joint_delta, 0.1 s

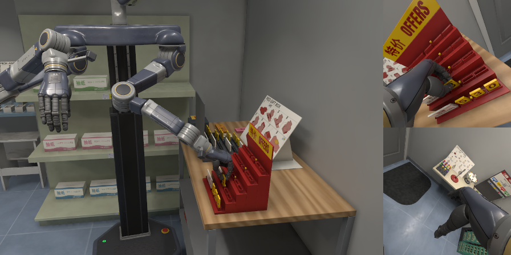R joints 43 81 -59 101 57 -97 44, 532 -193 414, 0 0 -100, 100 0 0, 96, tips 15 -12 123, 21 106 124, 4 106 125, -13 107 122, -28 104 102. L joints -51 65 117 88 -110 -35 65, 430 349 93, -3 16 -99, -13 -98 -15, 2, tips 15 -38 124, 23 -55 125, 6 -55 125, -10 -43 56, -22 -41 51. Torso joints 701. Base. Camera 1415 -47 700, -91 24 -35, 25 97 1

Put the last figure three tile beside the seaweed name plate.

L497501500502500498501504t500502500i500497500m500497500r500501500l500500500 B500500500
